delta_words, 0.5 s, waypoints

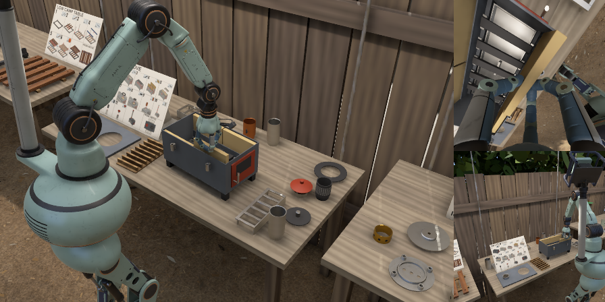R -64 1024 1455, 1 100 1, -68 2 -73, 9, tips 0 -19 146, 6 8 141, -6 8 141. Base. Camera 1902, 0 58 81, 100 0 0

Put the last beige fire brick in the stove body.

R left 3 down 8 near 3 close 9t500522488i486488488m513486488 B500500500
